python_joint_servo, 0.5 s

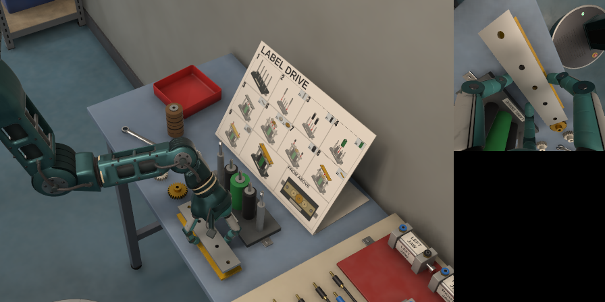R joints 23 7 88 -27 -65 -135, 427 -196 46, 0 0 -100, -45 89 0, 67, tips 0 -41 152, 37 21 153, -36 21 152. Torso joints 839. Base. Camera -37 -922 1263, 39 56 -74, 82 -57 1
arm.servo_j([0.400, 0.126, 1.531, -0.475, -1.133, -2.352])
arm.gripper.move(0.067)
arm.move_thumb(0.000, -0.041, 0.152)
arm.move_index(0.037, 0.021, 0.153)
arm.move_middle(-0.036, 0.021, 0.152)
torso.move(0.839)
base.move(0.000, 0.000, 0.000)

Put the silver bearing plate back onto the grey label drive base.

arm.servo_j([0.398, 0.129, 1.606, -0.462, -1.202, -2.387])
arm.gripper.move(0.042)
arm.move_thumb(0.000, -0.028, 0.149)
arm.move_index(0.020, 0.012, 0.148)
arm.move_middle(-0.020, 0.012, 0.149)
